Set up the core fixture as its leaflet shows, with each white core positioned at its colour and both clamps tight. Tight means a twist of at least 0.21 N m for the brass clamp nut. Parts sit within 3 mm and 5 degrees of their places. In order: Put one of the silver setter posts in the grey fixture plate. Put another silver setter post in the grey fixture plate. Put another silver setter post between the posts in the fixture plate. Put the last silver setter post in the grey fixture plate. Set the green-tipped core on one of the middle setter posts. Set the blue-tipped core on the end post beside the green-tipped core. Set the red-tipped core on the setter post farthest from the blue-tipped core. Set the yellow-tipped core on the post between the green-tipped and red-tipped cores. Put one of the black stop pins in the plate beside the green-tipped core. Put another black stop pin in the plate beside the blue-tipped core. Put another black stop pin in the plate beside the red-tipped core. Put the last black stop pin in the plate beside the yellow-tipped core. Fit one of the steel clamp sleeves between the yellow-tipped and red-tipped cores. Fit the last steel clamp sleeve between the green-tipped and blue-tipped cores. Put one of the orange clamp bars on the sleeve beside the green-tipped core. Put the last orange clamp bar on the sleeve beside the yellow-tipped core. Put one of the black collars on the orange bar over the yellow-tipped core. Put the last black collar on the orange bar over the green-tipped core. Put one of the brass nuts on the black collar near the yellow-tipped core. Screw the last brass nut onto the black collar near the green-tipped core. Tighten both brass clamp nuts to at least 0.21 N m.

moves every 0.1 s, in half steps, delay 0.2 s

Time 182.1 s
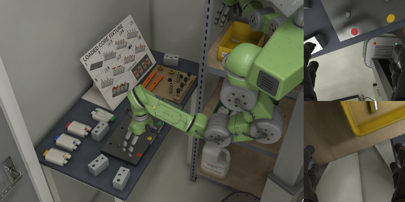C545 R597783691500600500425500434126t518426647i518574647m482574647r482426647e619739620 L486807505500600500575500566126t518574647i518426647m482426647r482574647e557764481

R501498496 L500500498
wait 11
R501498496504502503500t500505500i500495500m500495500r500505500
R499500494507506505500t500511500i500489500m500489500r500511500
R499504496511510508500t500511500i500489500m500489500r500511500
R498506498514514511500t500509499i500489499m500489499r500511499
R498506500518518514500t500507500i500489500m500489500r500511500
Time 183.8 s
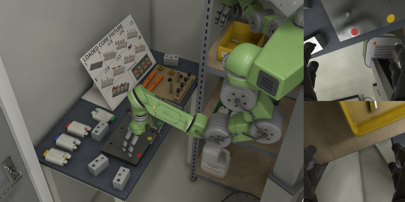C545 R597783691498600502424500436120t518432647i518568647m482568647r482432647e620742619 L486807505500600500575500566126t518574647i518426647m482426647r482574647e557764481

R498504500522520514500t500505500i500489500m500489500r500511500
R502502500524520515500t500506500i500488500m500488500r500512500
R504498501524518515500t500507500i500489500m500489500r500511500
R506496501522516514500t500508500i500489500m500489500r500511500
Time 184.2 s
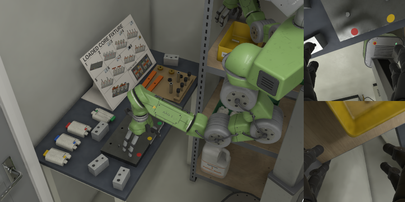C545 R596784692492599513417500444098t518442647i518556647m482556647r482444647e622753614 L486807505500600500575500566126t518574647i518426647m482426647r482574647e557764481

R508492501518514512500t500508500i500495500m500495500r500505500
R508492501515510507500t500508500i500495500m500495500r500505500
R504494499511506504500t500509500
Rt500499500i500495500m500495500r500505500
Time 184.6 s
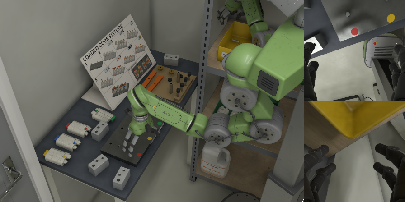C545 R597784693484593532410500456074t518452647i518542647m482542647r482458647e625762608 L486807505500600500575500566126t518574647i518426647m482426647r482574647e557764481

R500498498t500509499i500482497m500482497r500518497
Rt500504500i500499500m500499500r500501500
Rt500510499i500492499m500492499r500508499
Rt500499500i500509501m500509501r500491501
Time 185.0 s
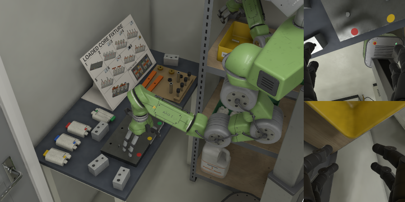C545 R598783694483591537409500459061t518458647i518535646m482535646r482465646e625765606 L486807505500600500575500566126t518574647i518426647m482426647r482574647e557764481

hold
R503496496
R503496494i500503500m500503500r500497500
hold
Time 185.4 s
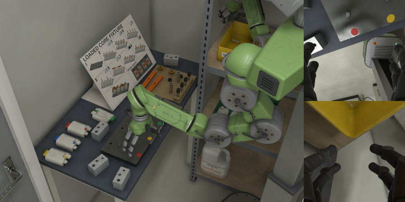C545 R598783694483591537409500459054t518464646i518534646m482534646r482466646e625765606 L486807505500600500575500566126t518574647i518426647m482426647r482574647e557764481

hold
hold
R500496500504502503500
R502494500509506504500
R506488499515510507500
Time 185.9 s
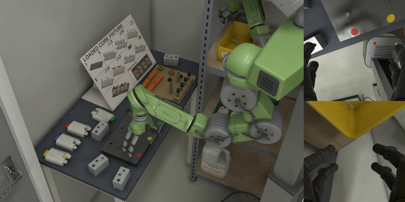C545 R598783693483591537409500458061t518461646i518538647m482538647r482462647e626765606 L486807505500600500575500566126t518574647i518426647m482426647r482574647e557764481

R509480496521512508500
R512472490527514509500
R511466484531514510500
R509460473533516510500
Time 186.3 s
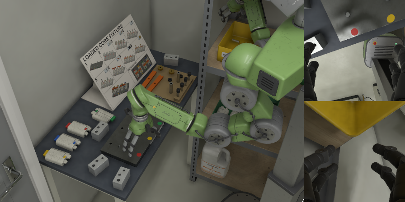C545 R599781694482588545407500463061t518461646i518538647m482538647r482462647e627769602 L486807505500600500575500566126t518574647i518426647m482426647r482574647e557764481

R507454463533518508500
R506454448531518506500
R505458432528518503500
R503466419522518500500
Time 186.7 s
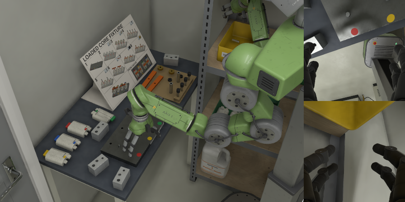C545 R601772690483572567403500475061t518461646i518538647m482538647r482462647e628778592 L486807505500600500575500566126t518574647i518426647m482426647r482574647e557764481

R505472411518518499500
R505478407513516498500
R506484405509514498500
R506488403505512497500
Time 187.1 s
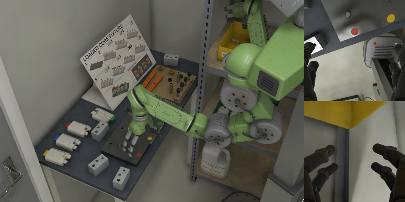C545 R602764674492559580401502488061t518461646i518538647m482538647r482462647e627786578 L486807505500600500575500566126t518574647i518426647m482426647r482574647e557764482

R504494403503510496500
R498496402501506496500
R492500403496504497500
R481504405494502497500
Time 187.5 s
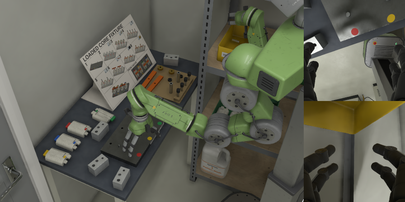C545 R603761657499555584400504496061t518461646i518538647m482538647r482462647e628790565 L486807505500600500575500566126t518574647i518426647m482426647r482574647e557764482

R473508407490498498500
R463514414488496498500
R456518418486494497500
R451524424484490499500
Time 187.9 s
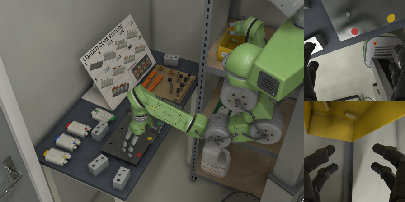C545 R600762634501556583400505498061t518461646i518538647m482538647r482462647e629792555 L486807505500600500575500566126t518574647i518426647m482426647r482574647e557764482

R448528429480488498500 L502498498
R445532435480488498500
R442534438480486498500
R441540444478484498500
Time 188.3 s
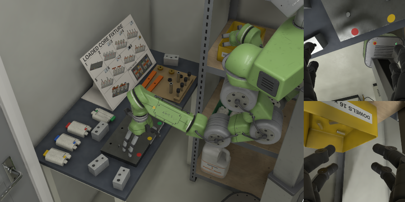C545 R590766618497565576401506491061t518461646i518538647m482538647r482462647e629791550 L486807505500600500575500566126t518574647i518426647m482426647r482574647e557764482

R443544446476482497500
R445546449476482497500
R446546451476482497500
R446548451476480497500
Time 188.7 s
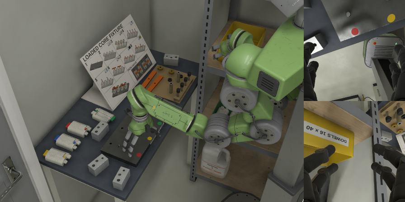C545 R578774606491575566402506480061t518461646i518538647m482538647r482462647e629787548 L486807505500600500575500566126t518574647i518426647m482426647r482574647e557764482

R446550451474480497500
R450550452472480497500
R454548453472480495500
R460544456476480496500
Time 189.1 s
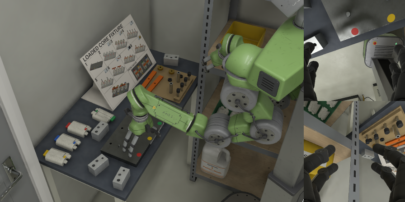C545 R566785595486585551406504467061t518461646i518538647m482538647r482462647e629784547 L486807505500600500575500566126t518574647i518426647m482426647r482574647e557764482

R467540461478482496500
R477530471482484497500
R485520481488490498500
R494508489494494499500
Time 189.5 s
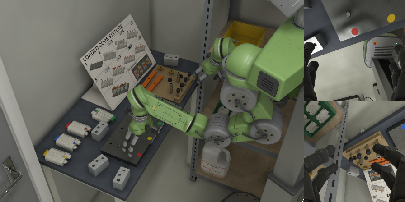C545 R557794586484593534411501455061t518461646i518538647m482538647r482462647e626783548 L486807505500600500575500566126t518574647i518426647m482426647r482574647e557764482

hold
R502500498
hold
hold
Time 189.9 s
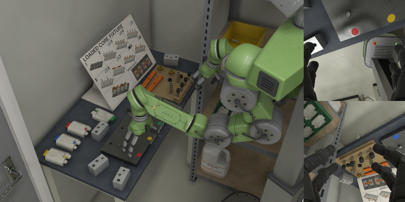C545 R555797583484595528413500450061t518461646i518538647m482538647r482462647e625783548 L486807505500600500575500566126t518574647i518426647m482426647r482574647e557764482

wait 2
R504500501
Re519466495
hold
R502498500
hold
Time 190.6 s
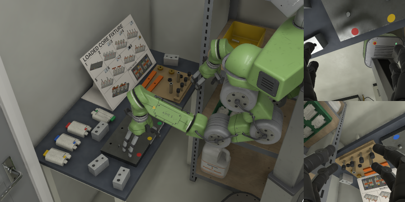C545 R555797584484595528413500450061t518461646i518538647m482538647r482462647e625783548 L486807505500600500575500566126t518574647i518426647m482426647r482574647e557764482

hold
B502502503
B509508511
B519518523
B529527535
B536535545
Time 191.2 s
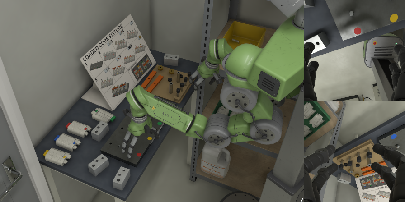C545 R552797583482595528414499448061t518461646i518538647m482538647r482462647e623783548 L484807503499600500574501567126t518574647i518426647m482426647r482574647e555764481

B542541552
B545544556
B546545557
B544544556
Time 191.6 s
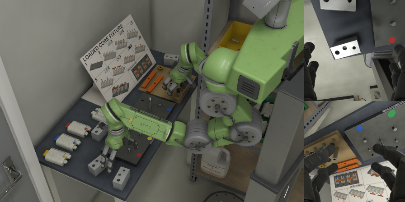C545 R523797576480595525421499439061t518461646i518538647m482538647r482462647e596783550 L465807488500600500566500575126t518574647i518426647m482426647r482574647e538764475

B539540551
B534534544
B527526535
B518517523
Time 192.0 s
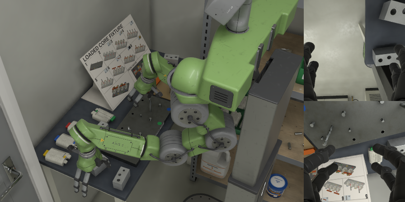C545 R481798558476595522433500426061t518461646i518538647m482538647r482462647e562783547 L439808462500600500551500586126t518574647i518426647m482426647r482574647e517764463

B509508510
hold
hold
hold
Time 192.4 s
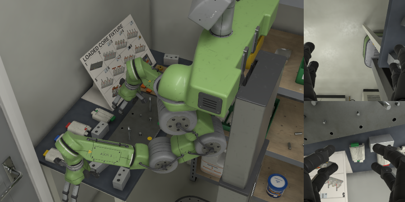C545 R468797551475595520437500422061t518461646i518538647m482538647r482462647e547783543 L432808452500600500546500589126t518574647i518426647m482426647r482574647e508764456

hold
hold
hold
hold
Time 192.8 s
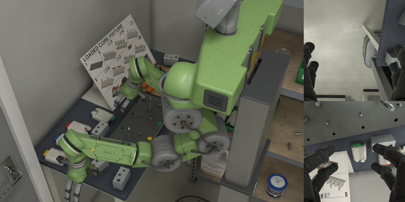C545 R470797552474595520437499422061t518461646i518538647m482538647r482462647e547783543 L434807453500600500546500589126t518574647i518426647m482426647r482574647e508764457

hold
hold
R505498519500498500500 L505498507500514500500t500495500i500505500m500505500r500495500
R503498539498496498500 L503502515500530500500t500489500i500511500m500511500r500489500
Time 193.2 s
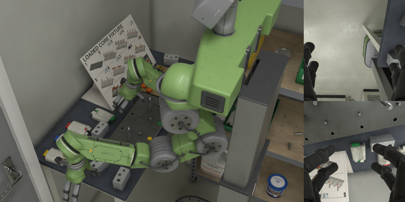C545 R469797551475595520437500422061t518461646i518538647m482538647r482462647e547783543 L433807453500600500546500589126t518574647i518426647m482426647r482574647e507764457

R503500568497494495500 L501504525500550500500t500488500i500512500m500512500r500488500
R507500593497492495500 L502506535500568500500t500490500i500511500m500511500r500489500
R509500614495488495500 L504506542500584500500t500494500i500511500m500511500r500489500
R511498624495488495500 L506506544500592500500t500495500i500511500m500511500r500489500
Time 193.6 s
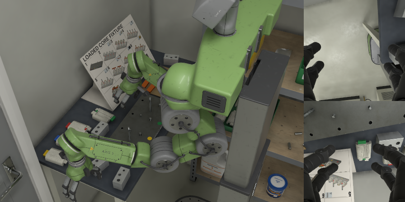C545 R469797561476596518440500420061t518461646i518538647m482538647r482462647e546783545 L433808456500600500568500573108t518562647i518438647m482438647r482562647e507765457

R517500627497488493500 L506504546500596500500t500495500i500511500m500511500r500489500
R525504627497488493500 L506506546500596500500t500494500i500511500m500511500r500489500e499506506
R538512619497486493500 L506508544500594500500t500493500i500511500m500511500r500489500
R554518612498486491500 L504506543502594500500t500492500i500504500m500504500r500496500
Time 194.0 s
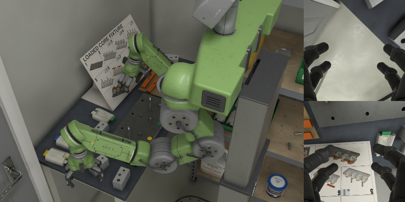C545 R471798584479597512446499416061t518461646i518538647m482538647r482462647e543781553 L433809465500600499597500523091t518556647i518449647m482449647r482551647e507768458

R565524606498488491500 L504506545502596500500t500491500i500505500m500505500r500495500e495508507
R570526605498488491500 L506506546500596500500t500491500i500504500m500504500r500496500
R570528603500488492500 L506506544500596500500t500501500
R570528603500486492500 L504506543500596498500t500492499i500518497m500518497r500482497
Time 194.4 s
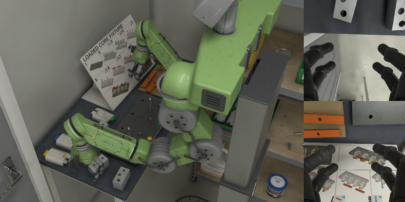C545 R481801608484598507455499411061t518461646i518538647m482538647r482462647e544778562 L434811474499600500589500455073t518546647i518458647m482458647r482542647e507770460

R568528602500486492500 L504508543500596498500t500496500i500501500m500501500r500499500e490506510
R568526602500488492500 L504508543500596500500t500490499i500509499m500509499r500491499e492500509
R570526603500488492500 L506508542502596500500t500499500i500492501m500492501r500508501
R570526601500488492500 L509506536502594500500t500501500
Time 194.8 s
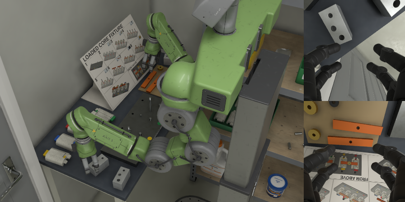C545 R496808630489599503464499407061t518461646i518538647m482538647r482462647e545776571 L434813484500600499539500408053t518539647i518469646m482469646r482531646e505772461

R570526601500488490500 L517506528500596500500
R567526600500486490500 L525506519500596500500e510508500
R562528591501488492500 L533506508500594500500e523504494
R553528577501490492500 L543508496500596500500
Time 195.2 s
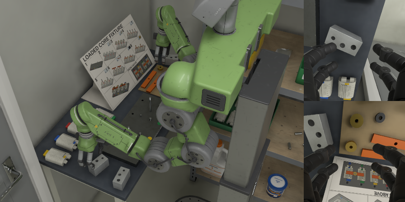C545 R510814652494600500473498404061t518461646i518538647m482538647r482462647e546773585 L436814492500600500470500405059t518538647i518463647m482463647r482537647e505774463

R535526549503494494500 L555508478500596500500e549508477
R518522526 L566508466500596498500e563500469
R507516507e500504502 L573508457500596498500e569504466
L573508457500594500500e571504467
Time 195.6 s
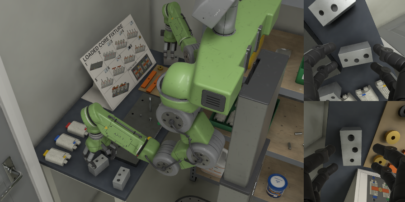C545 R522821669499600499480499402061t518461646i518538647m482538647r482462647e547769597 L447816491499600500411499454060t518538647i518462647m482462647r482538647e512775460

L567512460500588500500
R499498496500498500500 L559516466498576498500
L541520477498554498500
L523524486500532498500
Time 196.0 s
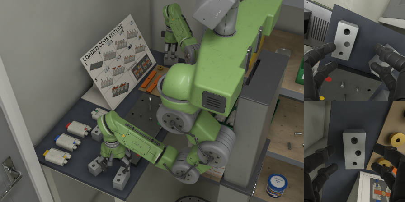C545 R522822670500600500480500402061t518461646i518538647m482538647r482462647e547769597 L460818484499600500401499511060t518538647i518462647m482462647r482538647e528776453

L508516491
L503506494500504500500
hold
hold
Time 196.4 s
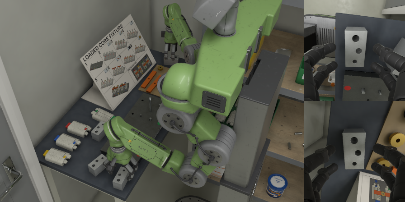C545 R522823670500600499481499402061t518461646i518538647m482538647r482462647e547769597 L466822481500600500407500537060t518538647i518462647m482462647r482538647e534779451

hold
R500498498 L500500498
R498498498
L501500496
R499496496
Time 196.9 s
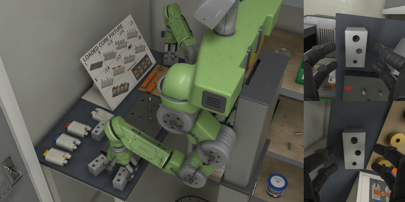C545 R522823670500600499481499402061t518461646i518538647m482538647r482462647e547769597 L466822481500600500407500538060t518538647i518462647m482462647r482538647e534779450

L501500496
hold
hold
L499520496t500495500i500505500m500505500r500495500
L497540495
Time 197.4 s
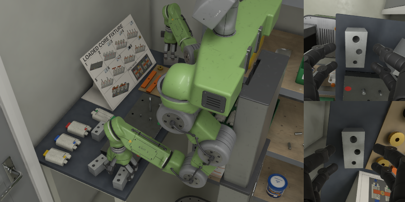C545 R522822670500600499481499402061t518461646i518538647m482538647r482462647e547769597 L466822480500600500407500538060t518538647i518462647m482462647r482538647e534779450

L497540495t500495500i500505500m500505500r500495500
L499530496t500495500i500505500m500505500r500495500
L500518498t500495500i500505500m500505500r500495500
Lt500495500i500505500m500505500r500495500
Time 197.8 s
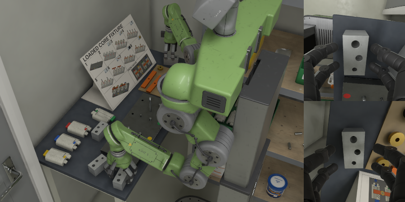C545 R522822670500600499481499402061t518461646i518538647m482538647r482462647e547769597 L465828480500600500407500538052t518533647i518466647m482466647r482534647e535781450

L502500498500500500500t500495500i500505500m500505500r500495500
Lt500495500i500505500m500505500r500495500
Lt500499500i500505500m500505500r500495500
Lt500501500i500502500m500505500r500499500
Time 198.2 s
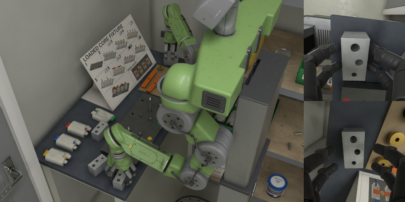C545 R522822670500600499481499402061t518461646i518538647m482538647r482462647e547769597 L465830480500600500407500538040t518528647i518471647m482471647r482529647e535782450

Lt500490497i500513496m500513496r500487496
Lt500479493i500526490m500525490r500474490
Lt500472489i500535484m500535484r500463483
Lt500474489
Lr500465484
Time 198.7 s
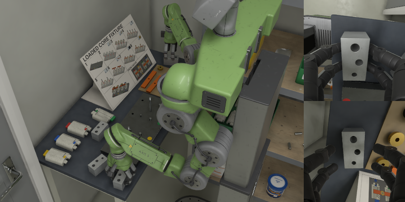C545 R522822670500600499481499402061t518461646i518538647m482538647r482462647e547769597 L465831480500600500407500538034t518525646i518475646m482475646r482526646e535782450

L500496498i500535484
L502482500500496500500t500475490m500535484
L500466508500486500500
L500454531500462500500
L502448555500438500500
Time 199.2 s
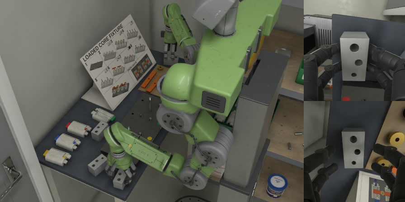C545 R522822670500600499481499402061t518461646i518538647m482538647r482462647e547769597 L465828481500600500407500536033t518524646i518475646m482475646r482525646e535782450

L503446572500418500500
L503446582502404500500
L502448586502400500500
L504450586502400500500
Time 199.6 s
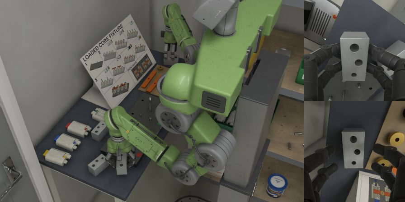C545 R522822670500600499481499402061t518461646i518538647m482538647r482462647e547769597 L466818493500600499401500489033t518524646i518475646m482475646r482525646e529775451

L503458580502404500500e456468537
Re500502500 L502472574502414500500e462476538
L502506555502432500500
L502540535502454500500
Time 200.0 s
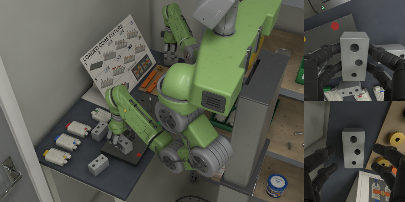C545 R522822670500600499481499402061t518461646i518538647m482538647r482462647e547769597 L466810509500600499426499433033t518524646i518475646m482475646r482525646e519766457

L501552514502478500500
L502546502
L501526496
L501508496502500500500
